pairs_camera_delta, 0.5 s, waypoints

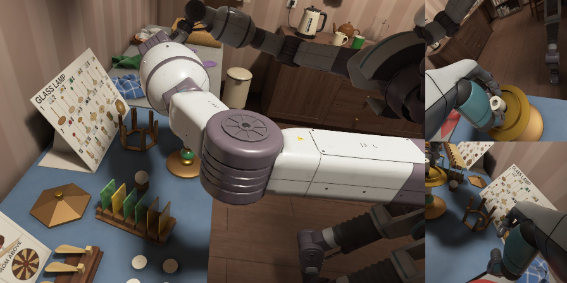R -167 -282 1159, -10 80 59, -74 33 -58, 16, tips 24 33 134, 25 83 136, 9 54 93. L -69 -80 928, -15 79 60, -80 25 -54, 32, tips 22 -31 152, 34 -84 155, 8 -83 154. Base. Camera 1481, 14 -78 -61

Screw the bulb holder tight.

R: position x=+1 y=+0 z=+0 rotation rx=+0.0 ry=+0.0 rz=+0.0 grip=+1 thumb thumb_x=+0 thumb_y=+0 thumb_z=+0 index index_x=+0 index_y=+0 index_z=+0 middle middle_x=+0 middle_y=+0 middle_z=+0 | L: position x=+0 y=-2 z=-2 rotation rx=+8.5 ry=-39.3 rz=-30.8 grip=+1 thumb thumb_x=+0 thumb_y=+0 thumb_z=+1 index index_x=-1 index_y=+0 index_z=+0 middle middle_x=+0 middle_y=-1 middle_z=+0 | base forward=+0 left=+0 turn_left=+0.0
